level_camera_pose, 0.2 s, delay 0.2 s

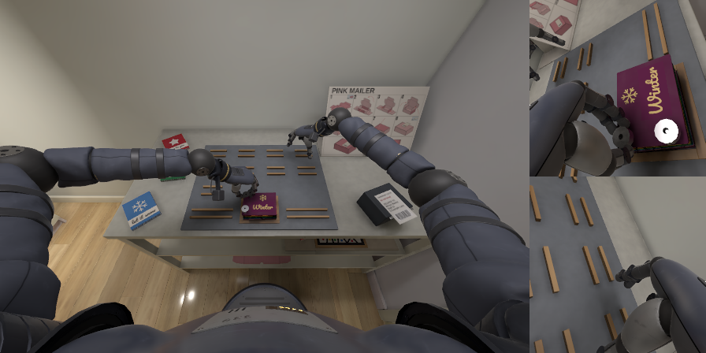R 149 526 556, -2 100 1, -71 -2 71, 95, tips 16 -9 124, 24 102 126, 7 102 126, -10 40 66, -21 39 59. L -68 543 342, -1 100 0, -93 -1 -37, 19, tips 15 -29 124, 24 -62 126, 6 -63 125, -10 -41 57, -21 -41 52. Base. Head 0 52. Camera 615, 0 79 61, 100 0 0
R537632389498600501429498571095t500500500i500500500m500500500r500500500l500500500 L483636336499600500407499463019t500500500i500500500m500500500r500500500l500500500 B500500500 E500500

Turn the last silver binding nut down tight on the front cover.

Rm499500500 L483636336499600500401499516004t499491498i499505499m501502500r500499499l500500501 E500499
